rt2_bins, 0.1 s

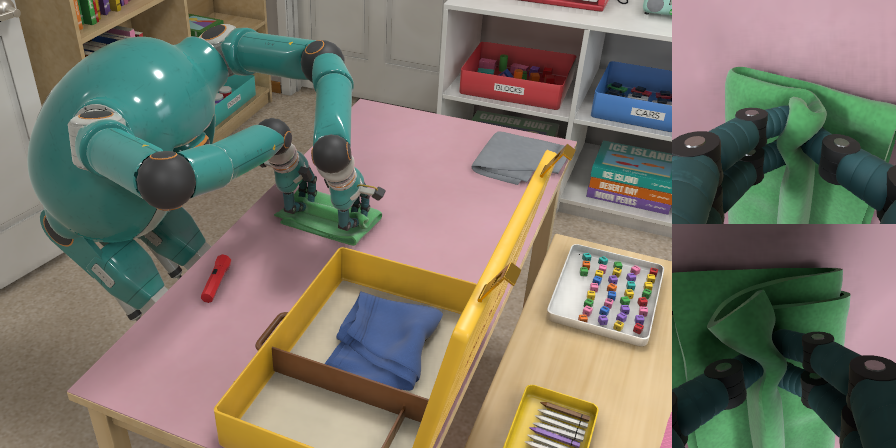R 423 9 39, 4 47 -88, 6 88 47, 2, tips 0 -18 143, 12 0 145, -12 0 147. L 553 -5 40, 3 48 -88, -5 -88 -48, 0, tips 0 17 143, 12 1 145, -12 -1 146. Base. Camera 1080 -1262 978, -34 74 -58, 91 41 -1

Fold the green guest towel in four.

0 128 128 129 126 128 128 255 128 122 133 128 137 133 128 138 134 128 128 129 125 127 128 255 128 135 133 128 119 133 128 119 133 128 128 128
